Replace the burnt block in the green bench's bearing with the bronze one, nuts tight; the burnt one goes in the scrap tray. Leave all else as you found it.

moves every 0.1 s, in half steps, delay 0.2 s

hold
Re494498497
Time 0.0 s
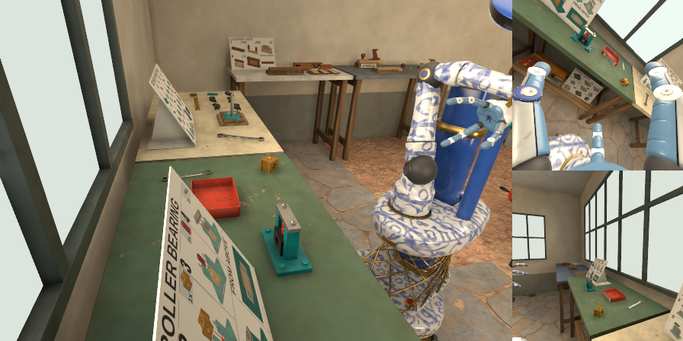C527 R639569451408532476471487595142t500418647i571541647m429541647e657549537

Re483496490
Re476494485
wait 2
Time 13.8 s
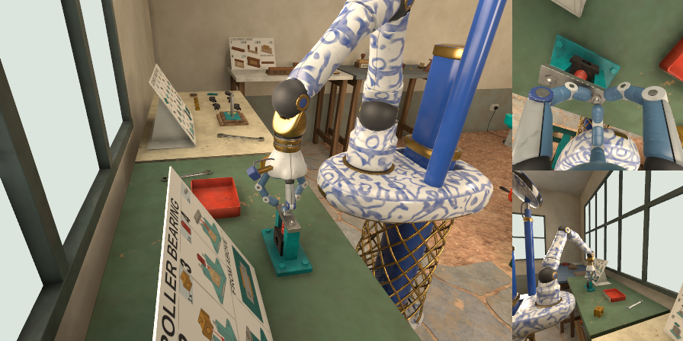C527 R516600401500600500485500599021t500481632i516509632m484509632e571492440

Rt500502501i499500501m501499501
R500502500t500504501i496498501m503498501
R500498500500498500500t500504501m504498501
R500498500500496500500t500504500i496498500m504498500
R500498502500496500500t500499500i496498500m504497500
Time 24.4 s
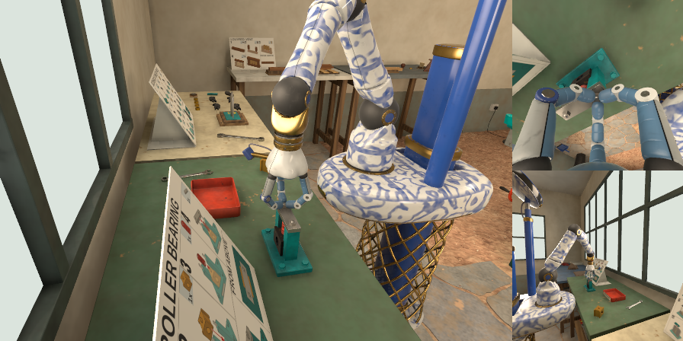C527 R516599401500600500581500559009t500487633i510506632m489507633e551493460

R500498500500594500500t500497500i503501500m497501500
R500500500500612498500t500496500i505503500m496502500
R500500500502614498500m496502500
R500500500502614500500
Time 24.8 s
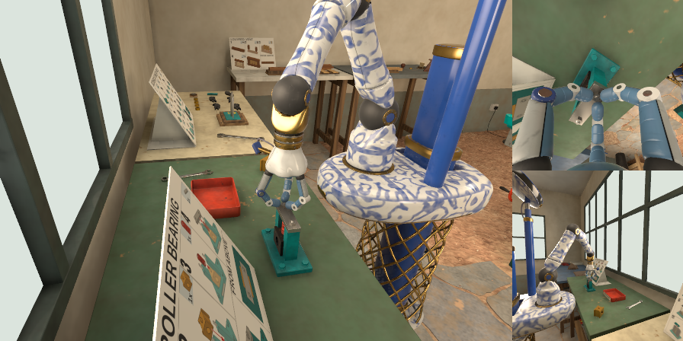C527 R516599401500600500600500504016t500483632i514507632m486508633e554492458

R500500498502614500500
R500500500502616500500
R500500500502616500500
R500500500500614500500
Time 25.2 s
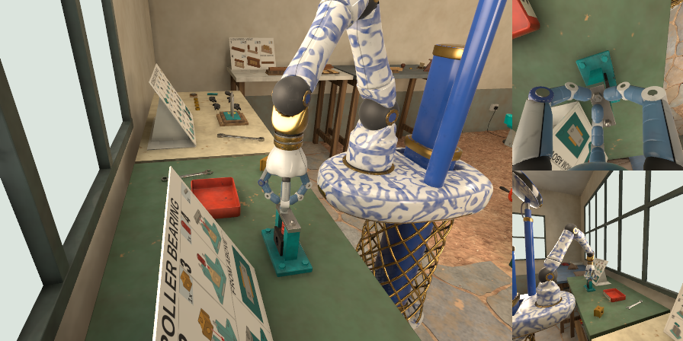C527 R516599401500600500568500426021t500481632i516509632m483509632e558492454

R500498500500614500500
R500498500500614498500
R500500500500614498500
R500500500502614500500
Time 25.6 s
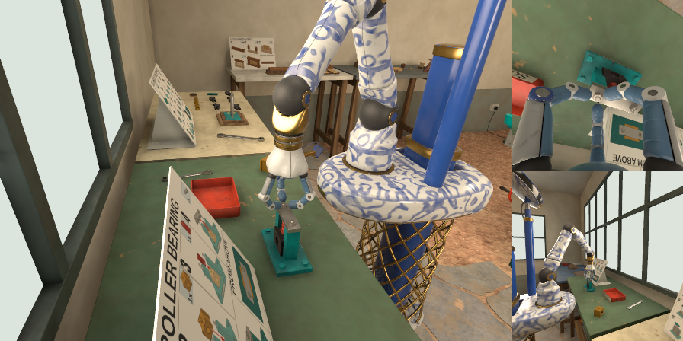C527 R516599401500600500488500401021t500481632i516509632m483509632e561491451

R500500500502614500500
R500500500500614500500
R500500500500616500500
R500500500500616500500
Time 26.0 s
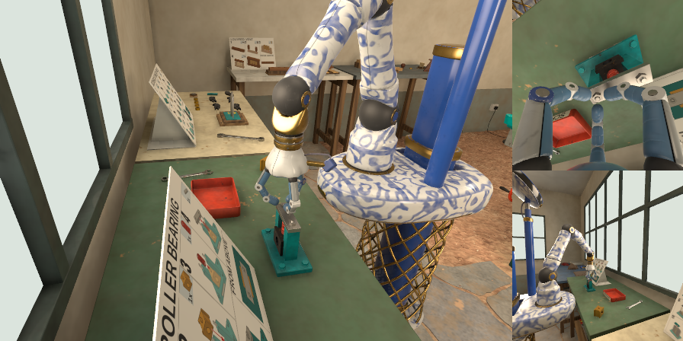C527 R516599401500600500417500445021t500481632i516509632m483509632e564491449

R500500500500614500500
R500500502500614498500
R500500502500616498500
R500500500502616500500
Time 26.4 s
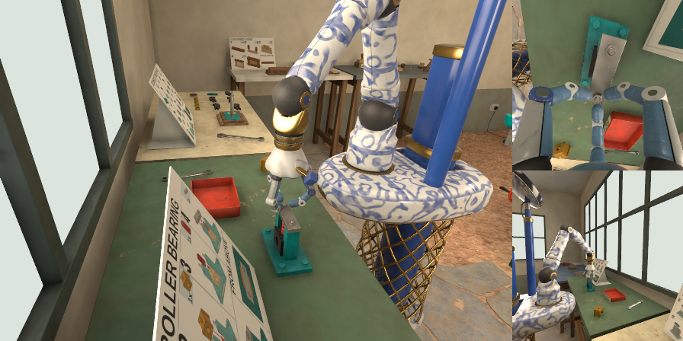C527 R517599401500600500404500528021t500481632i516509632m483509632e567491446

R500500500502614500500
R500498500500614500500
R500500500500606500500
R500500500500566500500
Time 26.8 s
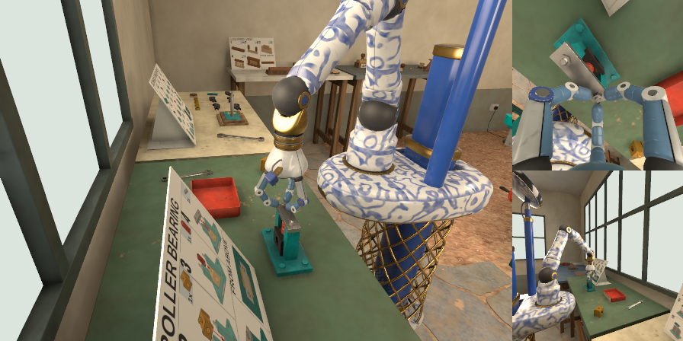C527 R517599401500600500469500595021t500481632i516509632m483509632e570491443

R500500500
hold
hold
R500502500t500503500i498499500m502499500
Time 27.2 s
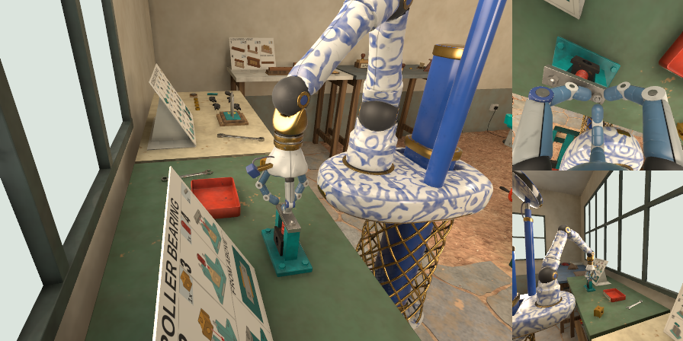C527 R517599401500600500488500599021t500481632i516509632m483509632e571492442

R500506500500496500500t500505500i496498500m504498500
Rt500505500m504498500
R500502500500496500500t500504500i496498500m504498500
R500500500500496500500t500504500i496498500m504498500
R500500500500488500500t500499500i496498500m504498500
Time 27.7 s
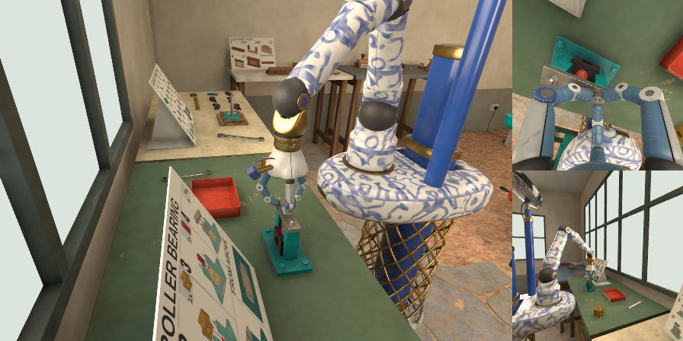C527 R517600401500600500486500599013t500486632i513507632m487508633e570492441

R500500502500450500500t500500499i499500499m501499499
R500500502500408500500t500502498i497498497m503498497
R500500500500388500500t500505497i495496495m506497495
R500498500500386500500t500506497i494496495m507497495
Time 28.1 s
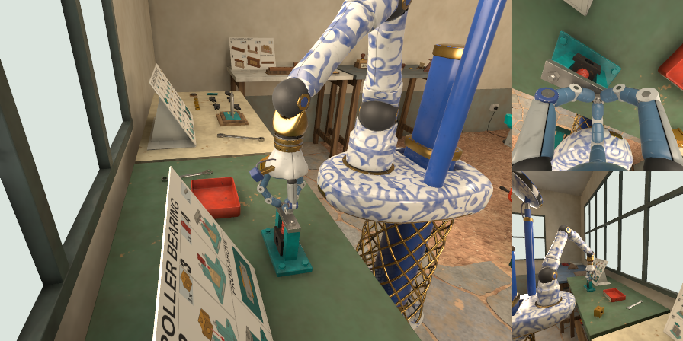C527 R517600401500600500451500587010t500486632i511507632m489506632e569492443

R500498500498386500500i494496496
R500498500498386500500m506497496
R500498500498386500500
R500498500500386500500
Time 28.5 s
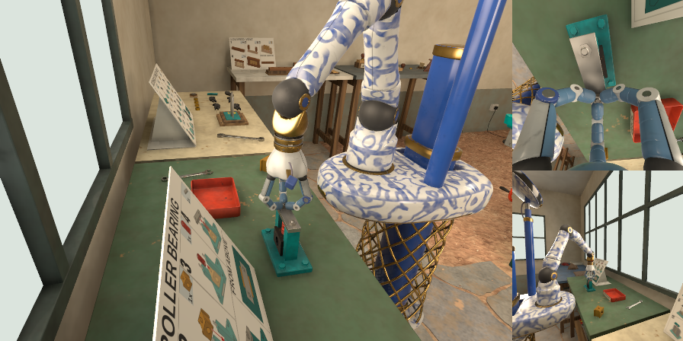C527 R517600401500600500404500530008t500488632i511506632m489506632e566491446

R500498500500386500500e493500507
R500498500498384500500
R500498500498386500500
R498498500500386500500
